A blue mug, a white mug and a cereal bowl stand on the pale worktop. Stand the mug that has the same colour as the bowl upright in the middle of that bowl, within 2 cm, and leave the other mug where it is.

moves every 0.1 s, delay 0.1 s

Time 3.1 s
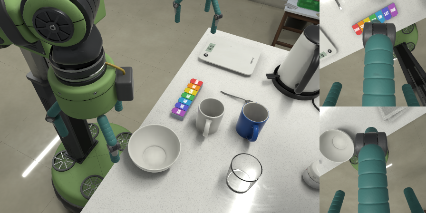C551 R474596311500600500454500411102e406553319 L525603405500600500454500411102e518558474

hold
L502506496
L505517490499501499500
L510531480498501499500
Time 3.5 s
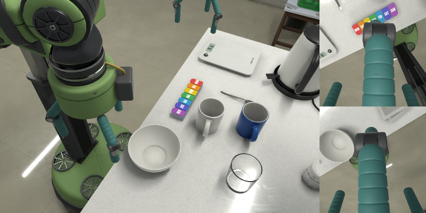C551 R474596311500600500454500411102e406553319 L525604405500600500454500411102e518558474

L514543472497502499500
L517551465497502498500
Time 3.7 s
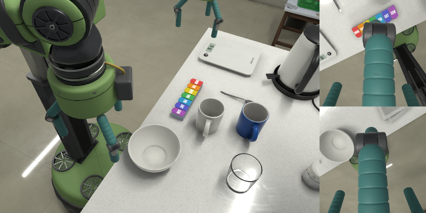C551 R474596311500600500454500411102e406553319 L526607403501600499454500411102e519560472

L519555462497502498500
L519557461497502498500
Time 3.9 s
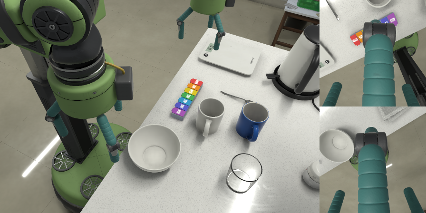C551 R474596311500600500454500411102e406553319 L529614398501600498453498412102e520564469

L519557462496503498500
L518558463496503498500e500530469
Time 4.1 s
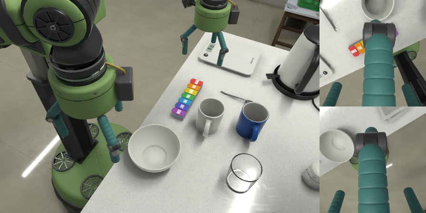C551 R474596311500600500454500411102e406553319 L532623392502600497452498412102e521568463

L518559464496503497500
L516555468497502497500
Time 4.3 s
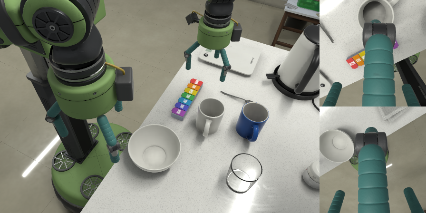C551 R474596311500600500454500411102e406553319 L534632386502600495451496413102e521573458

L513549474497502497500
L508535483497501498500
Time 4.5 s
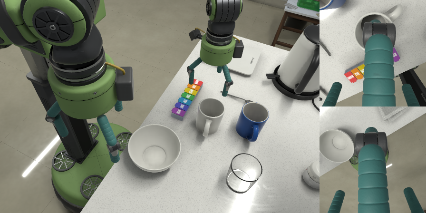C551 R474596311500600500454500411102e406554319 L537641381503600493450496414102e521578453

L505521491
hold
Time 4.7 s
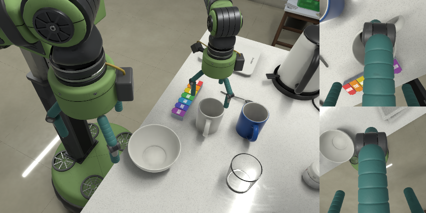C551 R474596310500600500454500411102e406554319 L539647378504600492449495414102e520582450

hold
hold
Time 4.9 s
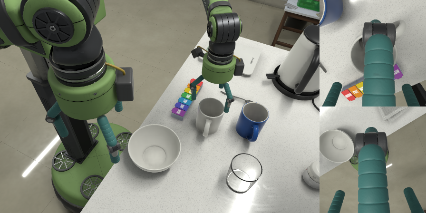C551 R474596310500600500454500411102e406554319 L539649377505599491449495414102e520583450

hold
L500509499
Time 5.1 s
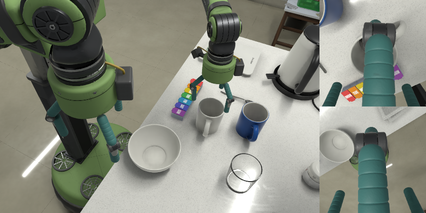C551 R474596311500600500454500411102e406554319 L539650377505599491449495414102e520583450

L500518498
L500528498
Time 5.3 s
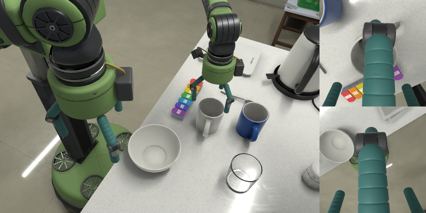C551 R474596310500600500454500411102e406554319 L539650377505599491449495414102e520584450

L500531497
L500528498
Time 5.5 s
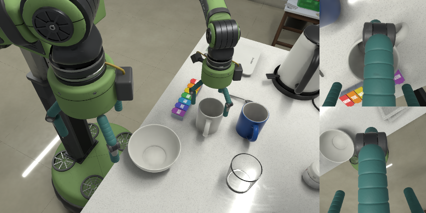C551 R474596311500600500454500411102e406554319 L539655376505599491449495414102e520586449

L500522498
hold
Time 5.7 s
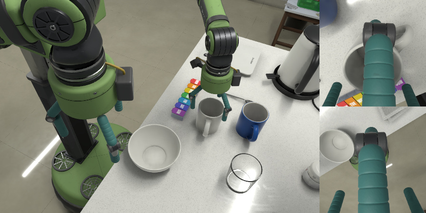C551 R474596311500600500454500411102e406554319 L539659376505599491449495414102e520588448

hold
L500502500
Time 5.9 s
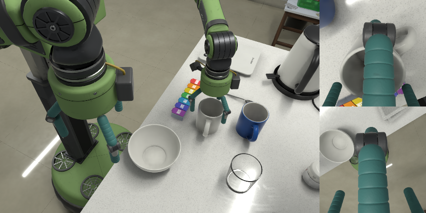C551 R474596310500600500454500411102e406554319 L539661376505599491449495414102e520590448

L500501500500500500466
hold
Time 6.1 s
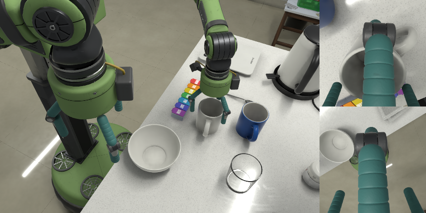C551 R474596311500600500454500411102e406554319 L539662376505599491449495414102e520590448

hold
hold
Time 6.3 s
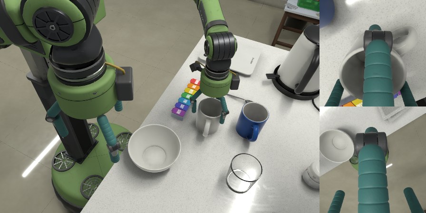C551 R474596311500600500454500411102e406554319 L539662376505599491449495414080e520590448

hold
L500500500
hold
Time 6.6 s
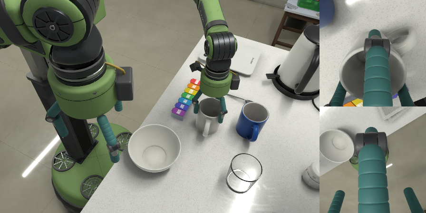C551 R474596311500600500454500411102e406554319 L539662376505599491449495414078e520590447

hold
L500491500
L499479499
L496461497
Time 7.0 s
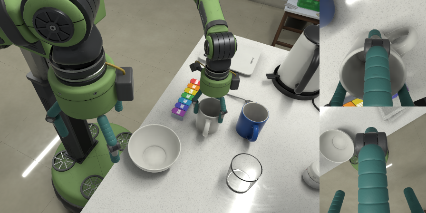C551 R474596310500600500454500411102e406554319 L539661376505599491449495414078e520590448

L489447493
L477444486
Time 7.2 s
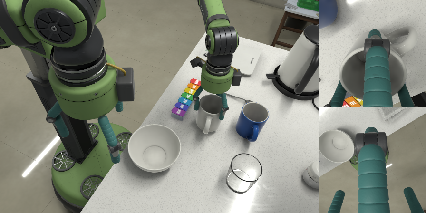C551 R475596310500600500454500411102e406554319 L539656376505599491449495414078e520588448

L464450478
L454465470
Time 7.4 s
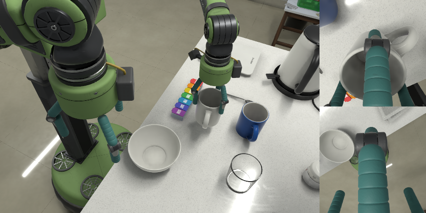C551 R475596311500600500454500411102e406554319 L536647374505599491449495414078e519583447

L446479465
L443491463
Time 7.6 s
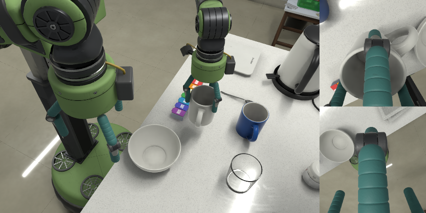C551 R474596311500600500454500411102e406554319 L529641369505599491449495414078e517580444

L441497462
L441499462
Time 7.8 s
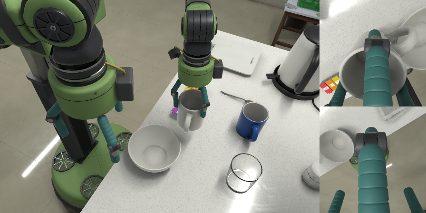C551 R475596310500600500454500411102e407554319 L520640363505599491449495414078e514578439

L442500463
L448500467e470497466
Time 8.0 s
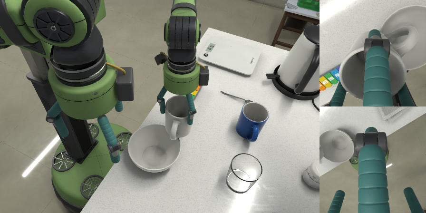C551 R475596311500600500454500411102e407554319 L511640357505599491449495414078e510578434

L457500473e474499472
L472500482e482499482
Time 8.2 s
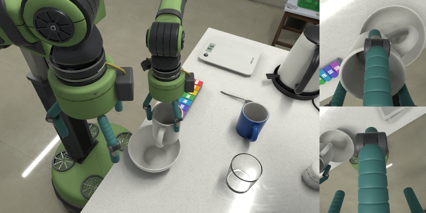C551 R474596310500600500454500411102e407554319 L503640352505599491449495414078e506578428

L485500491e490500490
hold
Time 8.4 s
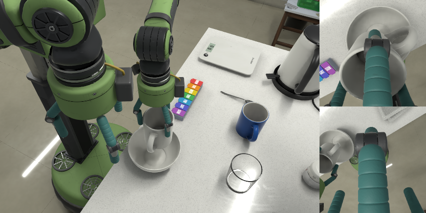C551 R474596310500600500454500411102e406553319 L498640349505599491449495414078e502578424

hold
hold
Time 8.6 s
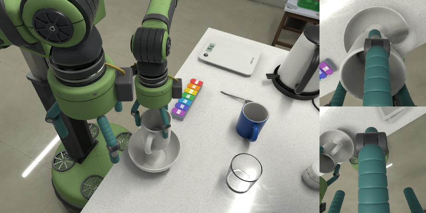C551 R474596310500600500454500411102e406554319 L498641349505599491449495414078e501578423

hold
L499510500
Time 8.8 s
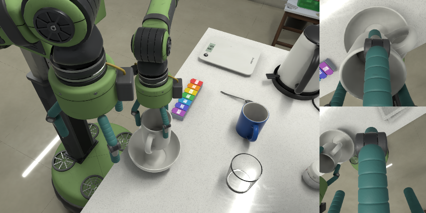C551 R475596311500600500454500411102e406554319 L498641349505599491449495414078e501578423

L500521500
L500536500
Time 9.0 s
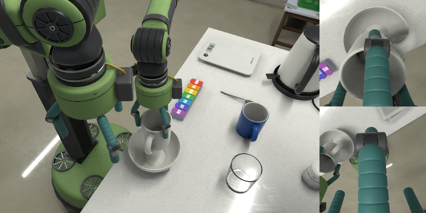C551 R474596310500600500454500411102e406554319 L498642349505599491449495414078e501578423

L500543500
L499541499
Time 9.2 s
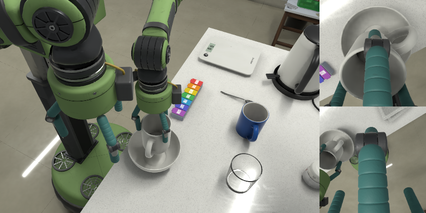C551 R474596311500600500454500411102e406554319 L498647349505599491449495414078e501581423

L499533498
L499522498
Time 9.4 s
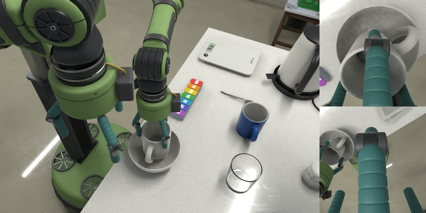C551 R475596310500600500454500411102e406554319 L498654348505599491449495414078e501585423

L499514499
hold
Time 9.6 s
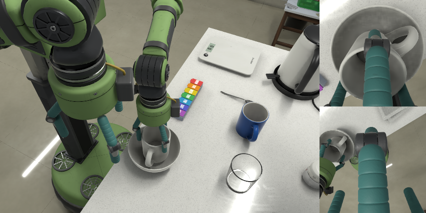C551 R474596310500600500454500411102e406554319 L498658348505599491449495414078e501587422

hold
hold
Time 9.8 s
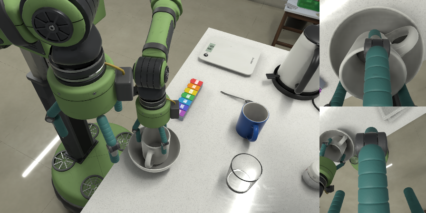C551 R474596310500600500454500411102e406554319 L497658348505599490449494414078e501588422

hold
L501499500500500500500
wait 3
L500499500
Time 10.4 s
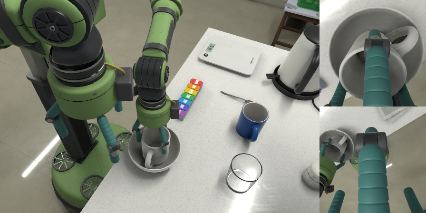C551 R474596310500600500454500411102e406554319 L497658348505599490449494414078e501588422

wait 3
L500500500500500500513
hold
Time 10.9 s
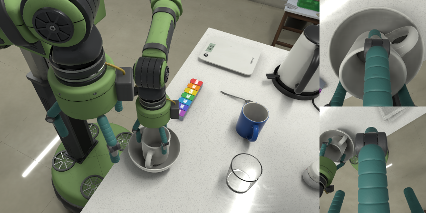C551 R474596310500600500454500411102e406554319 L497658347505599490449494414078e501588422

hold
hold
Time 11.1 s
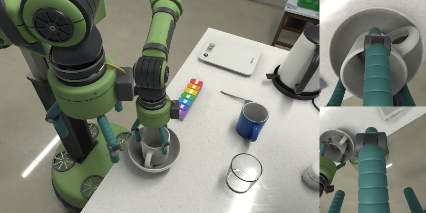C551 R474596310500600500454500411102e406554319 L498658347505599490449494414090e501588422

L499499501
L499494501
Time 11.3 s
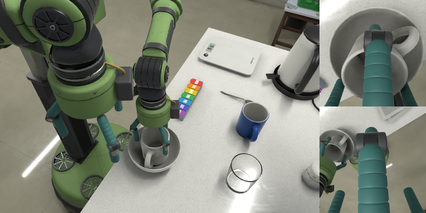C551 R474596311500600500454500411102e406554319 L498658348505599490449494414091e501588422

L499486502501500500500
L499472503
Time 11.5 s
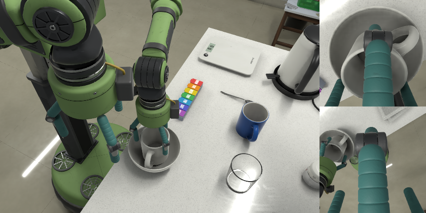C551 R474596311500600500454500411102e406554319 L497658348505599490449494414091e501588422

L499460504
L499451504
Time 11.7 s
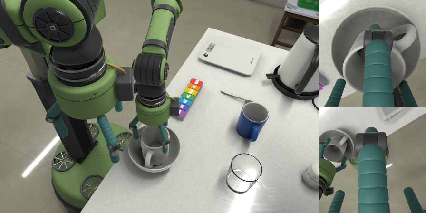C551 R474596311500600500454500411102e406554319 L497655348505599491449495414091e501586422

L498449505
L498453504
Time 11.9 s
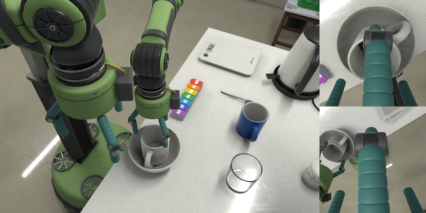C551 R474596311500600500454500411102e406554319 L497648349505599491449495414091e501582423

L498461504
L498475503
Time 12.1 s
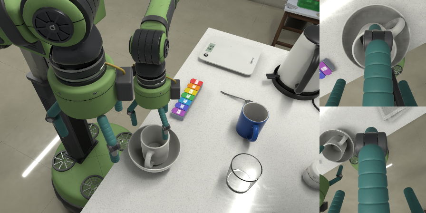C551 R474596311500600500454500411102e406554319 L497640349505599491449495414091e501578424

hold
hold
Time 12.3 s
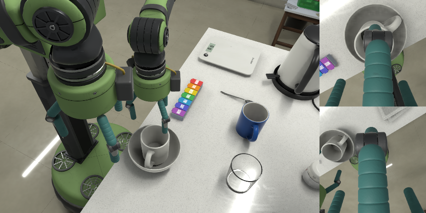C551 R474596311500600500454500411102e406554319 L496635350505599491449495414091e501575424

hold
hold
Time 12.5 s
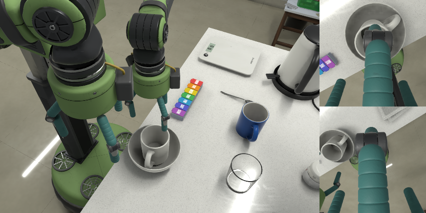C551 R474596311500600500454500411102e406554319 L496634350505599491449495414091e501575425

hold
hold
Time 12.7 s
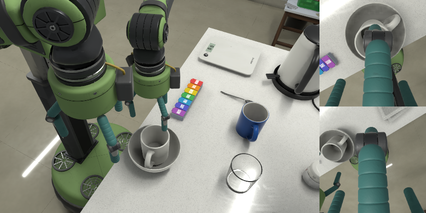C551 R474596311500600500454500411102e406554319 L496634350505599491449495414091e501575425

hold
hold
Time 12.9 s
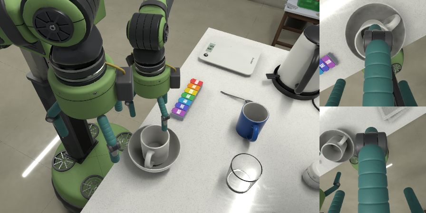C551 R474596311500600500454500411102e406554319 L496634350505599491449495414091e501575425

hold
hold
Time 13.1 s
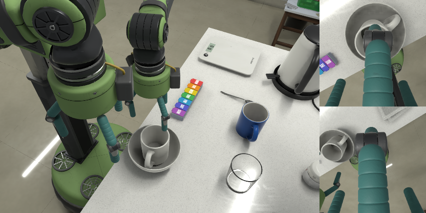C551 R474596311500600500454500411102e406554319 L496634350505599491449495414091e501575425

hold
hold
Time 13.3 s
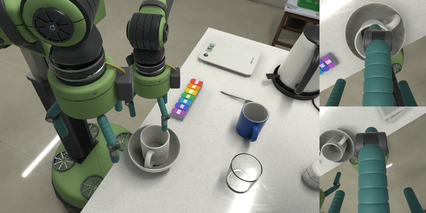C551 R474596311500600500454500411102e406554319 L496634350505599491449495414091e501575425

done
